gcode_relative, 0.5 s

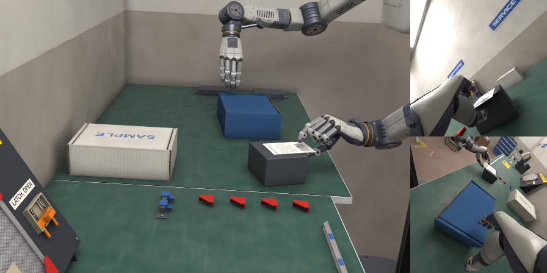R 554 -208 131, 1 -14 -99, -8 99 -14, 93, tips 14 -7 124, 21 100 126, 4 102 125, -13 101 122, -28 101 104. L 378 288 78, 78 25 -58, -55 -18 -82, 19, tips 15 -23 124, 15 -71 125, 6 -43 75, -10 -40 66, -22 -39 59. Camera 615 1524 520, 2 -94 -33, -100 -3 5

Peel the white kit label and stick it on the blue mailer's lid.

T1 G91 G1 X0.0 Y0.0 Z0.0 A0.0 B0.0 C0.0 S93.1
T2 G91 G1 X0.4 Y-0.2 Z0.1 A0.0 B0.0 C0.0 S12.1
T2 M100 (thumb) -0.1 -5.3 -0.1
T2 M100 (index) 0.2 4.2 0.0
